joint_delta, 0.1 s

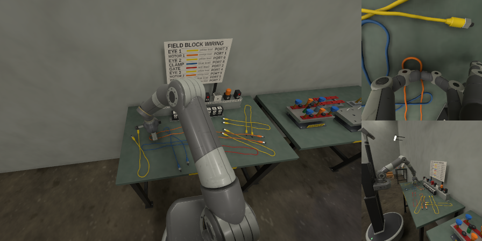R joints -12 52 19 88 -43 45 27, 656 250 8, 14 -3 -99, 98 16 14, 0, tips 0 -13 159, 30 117 163, 0 6 161, -30 116 164. Torso joints 796. Base. Head -8 47. Camera 19 146 815, 67 -9 -73, -14 -99 0

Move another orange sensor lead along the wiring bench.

R497473494536484454550500t500516489i500492506m500476482r500492505 B500500500
